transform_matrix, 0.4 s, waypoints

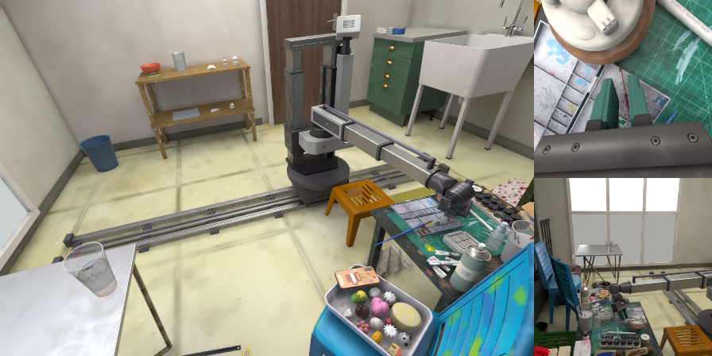R 854 178 41, -31 42 -85, 81 59 0, 15. Base. Camera 1429 -690 797, -81 18 -56, 27 96 -8
matrix: -0.503 0.809 -0.305 0.854 0.688 0.588 0.425 0.178 0.523 0.004 -0.852 0.041; gripper: 0.015
base: 0.000 0.000 0.000

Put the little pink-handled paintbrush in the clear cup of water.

matrix: -0.564 0.790 -0.240 0.852 0.727 0.613 0.308 0.180 0.391 -0.001 -0.921 0.028
